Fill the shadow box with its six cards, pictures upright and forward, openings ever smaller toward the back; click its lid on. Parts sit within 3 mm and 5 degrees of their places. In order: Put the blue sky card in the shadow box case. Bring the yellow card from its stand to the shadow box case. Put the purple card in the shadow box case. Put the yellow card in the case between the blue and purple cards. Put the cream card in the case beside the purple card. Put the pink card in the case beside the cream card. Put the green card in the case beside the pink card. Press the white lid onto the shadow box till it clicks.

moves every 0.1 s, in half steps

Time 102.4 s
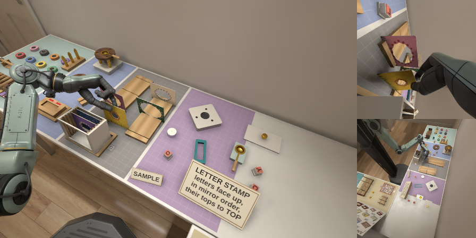C551 R440627368568560459559488580000t520545649i522568650m508553589r487548579e391622285

Rt500504500i501495500
Rt500504500i500496500
Rt500501500i500496500
Rt500503498i500497498m500500499
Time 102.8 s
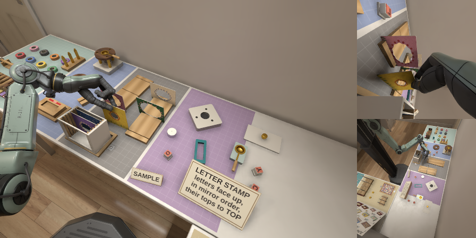C551 R440627368568560459559488580000t520547649i522565651m508553589r487548579e391622285

Rt501507497i501493497m500500496r500500497
Rt501510496i501492496r500500496
Rt501509497m500500496
Rm500500496r500500497
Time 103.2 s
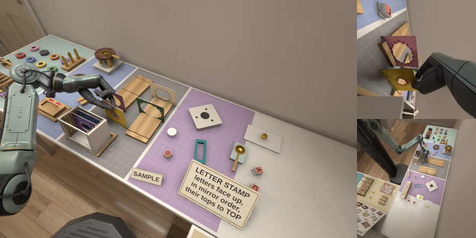C551 R440627368568560459559488580000t520548648i522565650m508553585r487548576e391622285

Rm500500496r500500497
R500498500m500500496r500500497
R500488500m500500496r500501497
R500472500500498500500r500501497
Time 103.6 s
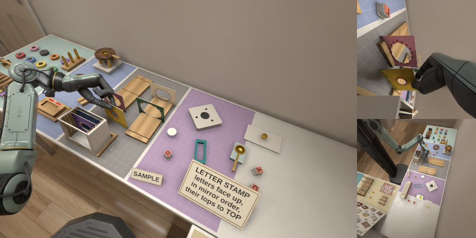C551 R440626368569560459559488580000t520548648i522565649m508553579r487549571e391622285

R500448500500496502500m500500497r500501497
R500428498500494504500
R500414498500494504500m500501498r500501498
R496410496498494504500
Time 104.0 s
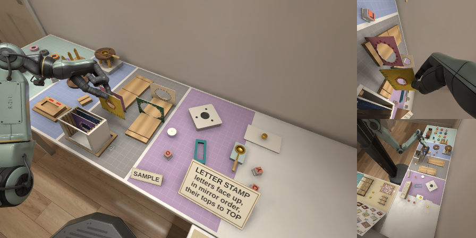C551 R440609368569562462555489582000t520548648i522565649m508554577r487550569e391621289

R479414488498492504500
R460428475498492504500m500500499r500501499
R441456463498492504500
R432482458498494504500
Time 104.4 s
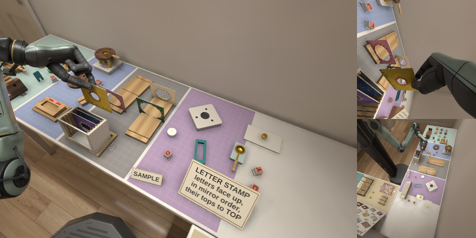C551 R430597362569564467550491586000t520548648i522565649m508554576r487551567e388619294

R441498463498496502500
R456504474498498502500
R475508484
R489510493
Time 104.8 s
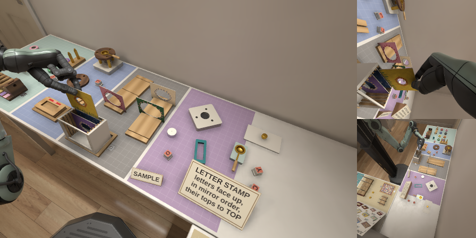C551 R421597356569565468548492587000t520548648i522565649m508554576r487551567e385620289

R496508498
hold
R500502500
hold
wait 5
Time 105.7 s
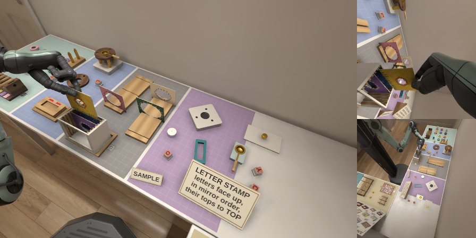C551 R421598356569565467549493587000t520548648i522565649m508554576r487551567e385621289

R500504500498500498500
R500506498498498496500
R500506498498498496500
R500506498
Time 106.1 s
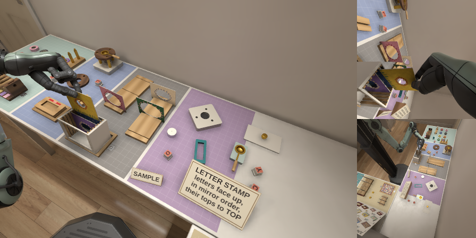C551 R421599356570563467548493588000t520548648i522565649m508554576r487551567e385621287

R498508500
R498512500
R498510500
R498506500
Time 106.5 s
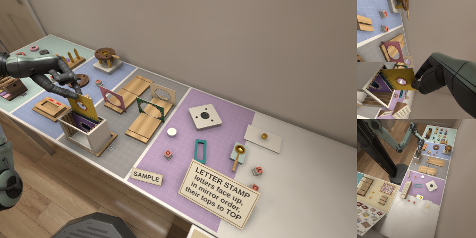C551 R421601356570563467548493588000t520548648i522565649m508554576r487551567e385622286

R498504500
hold
hold
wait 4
R500504498
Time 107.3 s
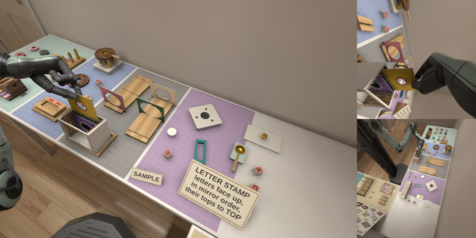C551 R421602356570563467548493587000t520548648i522565649m508554576r487551567e385622286

R500510496
R501514494500502502500
R503518494500502504500
R505524494502500506500
